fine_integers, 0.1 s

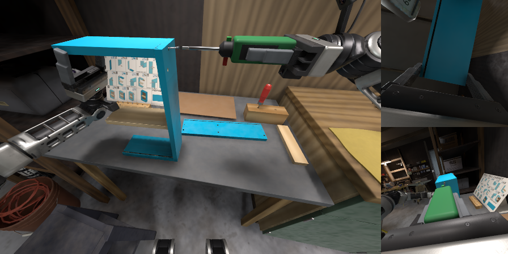R 415 -123 392, 13 99 1, 99 -13 0, 42. L 474 262 383, -6 -39 92, 99 -14 1, 105. Base. Head 0 44. Camera 122 0 461, 72 0 -70, 0 -100 0
41511,-12285,39236,-12973,-11336,-13134,4180,47401,26161,38274,3542,2992,-16811,10472,0,0,0,2,7695

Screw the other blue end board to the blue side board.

41510,-11985,39333,-12954,-11322,-13151,3149,47328,26108,38319,3634,3033,-16874,9450,13,-8,-3,2,7692
